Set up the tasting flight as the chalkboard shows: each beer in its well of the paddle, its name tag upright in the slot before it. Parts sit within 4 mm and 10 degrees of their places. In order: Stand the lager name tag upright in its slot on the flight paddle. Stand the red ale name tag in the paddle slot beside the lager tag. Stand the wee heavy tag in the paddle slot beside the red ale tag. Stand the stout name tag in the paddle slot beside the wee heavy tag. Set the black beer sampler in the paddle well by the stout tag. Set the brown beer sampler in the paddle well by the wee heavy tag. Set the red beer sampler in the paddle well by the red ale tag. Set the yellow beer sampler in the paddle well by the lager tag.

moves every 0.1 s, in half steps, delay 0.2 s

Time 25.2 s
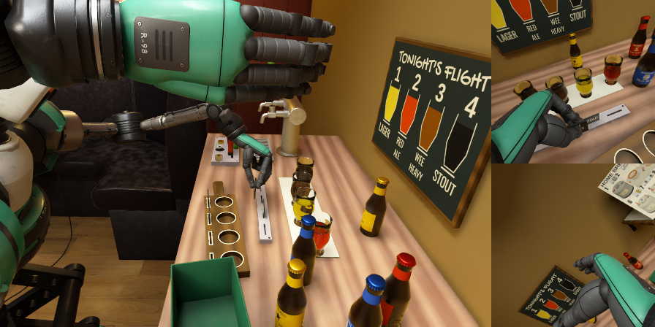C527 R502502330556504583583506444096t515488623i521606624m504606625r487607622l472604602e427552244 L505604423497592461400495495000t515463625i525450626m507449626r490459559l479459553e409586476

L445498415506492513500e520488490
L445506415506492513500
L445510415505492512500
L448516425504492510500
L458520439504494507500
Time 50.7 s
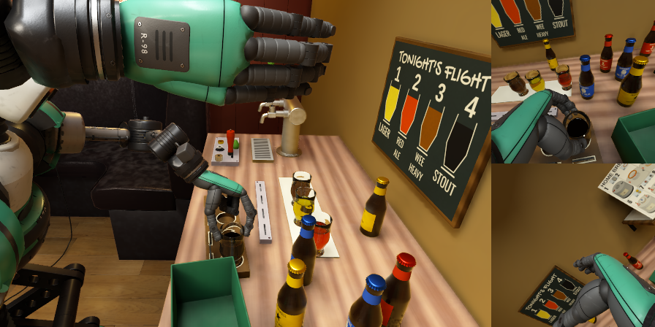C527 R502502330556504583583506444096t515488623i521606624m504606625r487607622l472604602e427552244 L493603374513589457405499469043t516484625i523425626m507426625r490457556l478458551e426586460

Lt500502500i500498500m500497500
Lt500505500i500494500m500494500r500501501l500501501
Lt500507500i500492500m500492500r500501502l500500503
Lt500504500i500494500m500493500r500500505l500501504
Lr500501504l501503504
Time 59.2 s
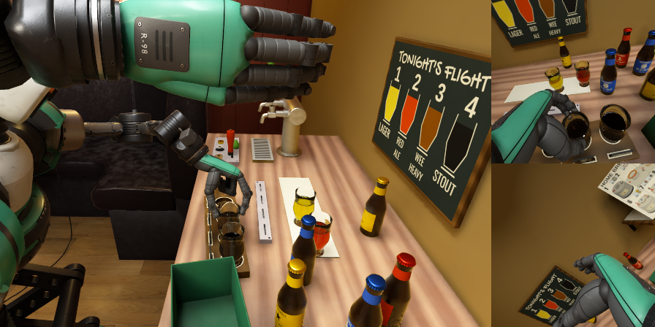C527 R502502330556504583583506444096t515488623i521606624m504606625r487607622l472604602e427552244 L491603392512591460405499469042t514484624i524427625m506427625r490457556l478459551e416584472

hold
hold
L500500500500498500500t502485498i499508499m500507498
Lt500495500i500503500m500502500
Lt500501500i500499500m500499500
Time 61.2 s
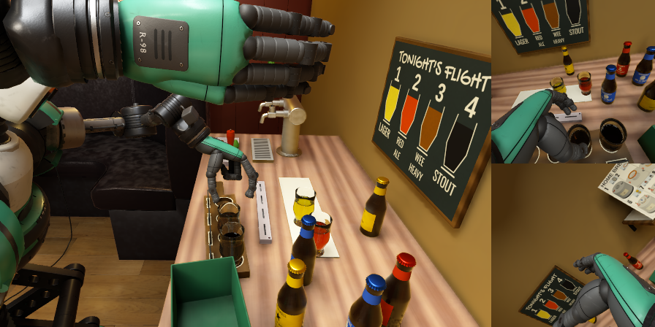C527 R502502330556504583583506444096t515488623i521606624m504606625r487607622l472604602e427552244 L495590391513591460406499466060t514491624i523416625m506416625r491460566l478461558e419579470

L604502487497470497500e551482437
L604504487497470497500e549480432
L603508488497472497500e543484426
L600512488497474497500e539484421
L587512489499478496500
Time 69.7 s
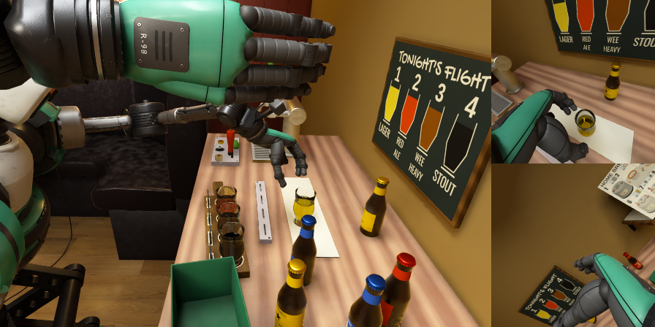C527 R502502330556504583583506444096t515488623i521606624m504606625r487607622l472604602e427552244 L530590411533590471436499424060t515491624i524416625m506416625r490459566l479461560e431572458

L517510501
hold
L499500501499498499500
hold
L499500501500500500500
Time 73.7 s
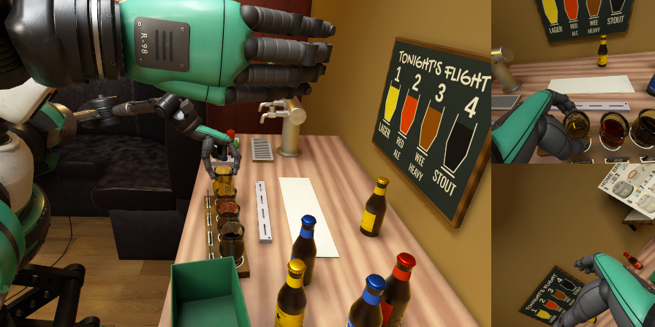C527 R502502330556504583583506444096t515488623i521606624m504606625r487607622l472604602e427552244 L486598428519590460409501458042t515483624i524426625m507427625r490458556l478459551e388578487

L499500501
L499504501500500503500e500494500
L500506500e499494501
L500506500
L500508500
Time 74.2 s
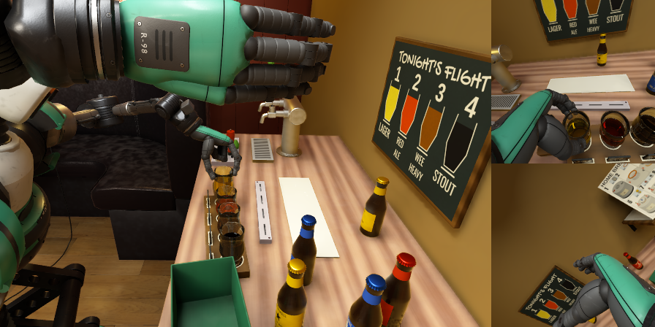C527 R502502330556504583583506444096t515488623i521606624m504606625r487607622l472604602e427552244 L486598428518590460409499459042t515483624i524426625m507427625r490458556l478459551e388577487

L500508500
L500508500t503481496r500499499l500499499
L497508500
L497508500
L500508500
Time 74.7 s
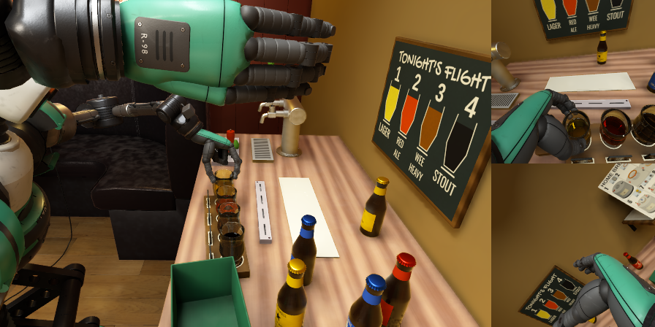C527 R502502330556504583583506444096t515488623i521606624m504606625r487607622l472604602e427552244 L486601428517590459409499459042t516483624i524426625m507427625r490457556l478458551e387578487

L500506500
hold
hold
L500500500t501486498i499507499m499506499
Lt500496500i500502500m500502500
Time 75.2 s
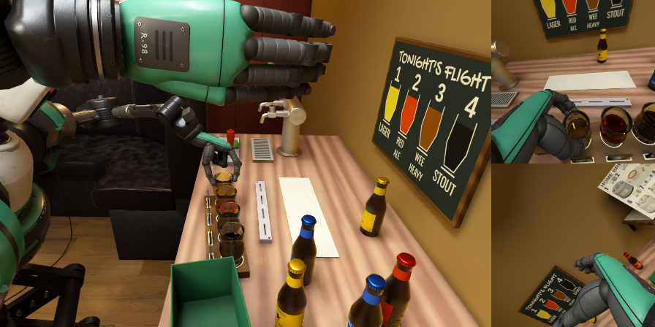C527 R502502330556504583583506444096t515488623i521606624m504606625r487607622l472604602e427552244 L486603428517590460409499459042t516483624i524426625m507427625r490457555l478458551e387578487

Lt500501500i500499500m500499500
Lt500501500i500499500m500498500
Lt500501500i500498500m500498500
Lt500502500i500497500m500497500
Lt500506500i500494500m500493500r500501502l500501501
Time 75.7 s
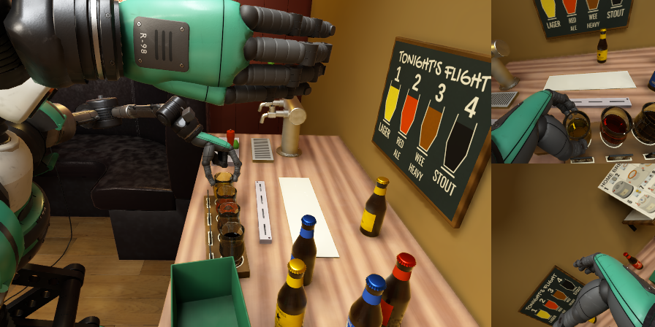C527 R502502330556504583583506444096t515488623i521606624m504606625r487607622l472604602e427552244 L486603428517590460409499459046t516486624i524424625m506425626r490457555l478458551e387578487

Lt500507500i500492500m500491500r500501504l500501503
Lt499504500i500494500r500502507l500501504
Lt499501500l501502506
Lt499501500i500497500m500497500l501501503
L500490500t500507500i500492500m500492500r500500502
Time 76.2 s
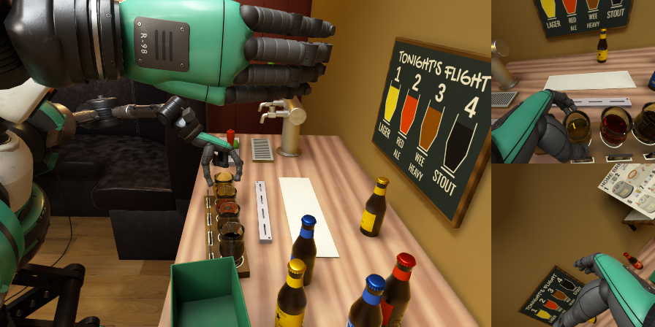C527 R502502330556504583583506444096t515488623i521606624m504606625r487607622l472604602e427552244 L486603428517590460409499459061t516492625i524416625m506416626r490459561l478459554e387578487

L500476500r500500502l500500502
L497458500t500505500r500500502
L494444500r500500502
L479432498r500500502l501500501
L463430495
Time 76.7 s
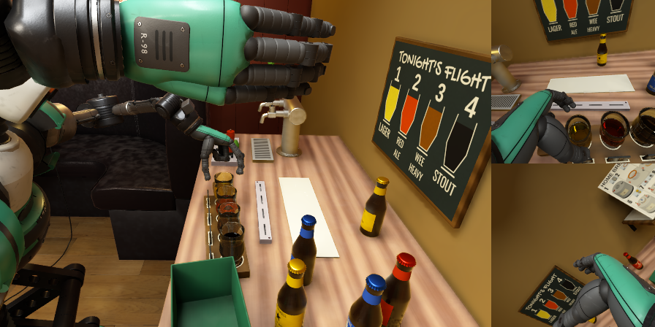C527 R502502330556504583583506444096t515488623i521606624m504606625r487607622l472604602e427552244 L485596428518590460409499459075t515498625i524408625m506408626r490460565l478460558e388577487

L454436494
L452446495l500501501
L462462497500500503500
L476476497
L489490499
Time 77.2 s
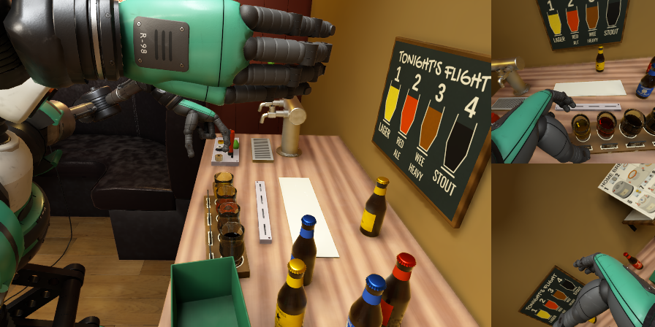C527 R502502330556504583583506444096t515488623i521606624m504606625r487607622l472604602e427552244 L475580427518590460409500459075t515498625i524408625m506408626r490460566l479461559e385571489

hold
hold
hold
hold
hold
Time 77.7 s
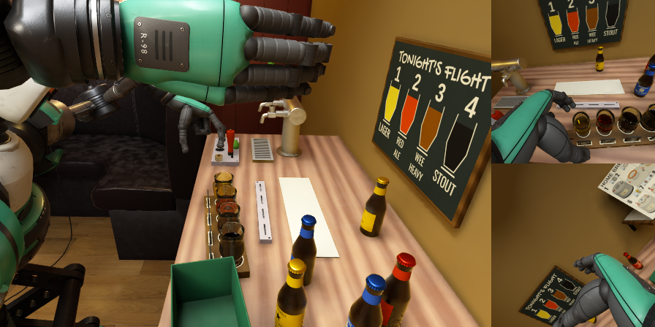C527 R502502330556504583583506444096t515488623i521606624m504606625r487607622l472604602e427552244 L473578427517590460409499459075t515498625i524408625m506408626r490460566l478461560e384570489

hold
hold
hold
hold
hold
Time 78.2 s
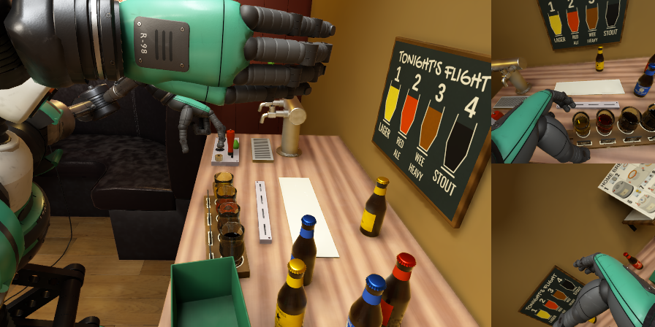C527 R502502330556504583583506444096t515488623i521606624m504606625r487607622l472604602e427552244 L473578427517590460409498459075t515498625i524408625m506408626r490460566l478461560e384570489

hold
hold
hold
hold
hold
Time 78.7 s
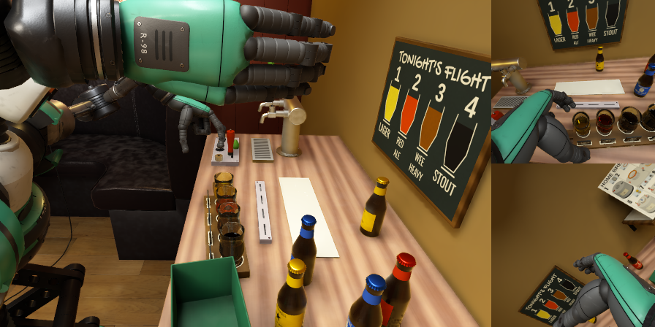C527 R502502330556504583583506444096t515488623i521606624m504606625r487607622l472604602e427552244 L473578427517590460409498459075t515498625i524408625m506408626r490460566l478461560e384570489

hold
hold
hold
hold
hold
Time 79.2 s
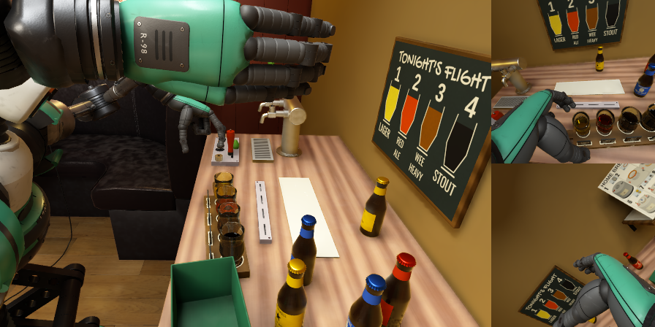C527 R502502330556504583583506444096t515488623i521606624m504606625r487607622l472604602e427552244 L473578427517590460409498459075t515498625i524408625m506408626r490460566l478461560e384570489

done
